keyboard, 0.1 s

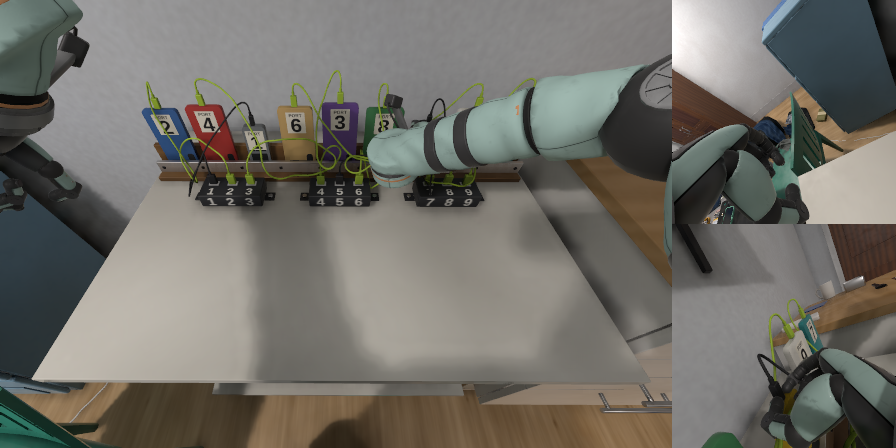R 190 310 524, 1 32 95, 100 -2 0, 4, tips 18 28 89, 15 53 91, 5 37 59. L -322 221 206, 0 100 -1, 94 0 34, 15, tips 14 -20 90, 14 -58 91, 6 -37 62. Base. Head 0 33. Camera 435, 0 77 64, 100 0 0

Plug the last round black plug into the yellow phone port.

R> a1 r3 s13 k1 z16 thumb -1 -2 0 middle 0 0 2
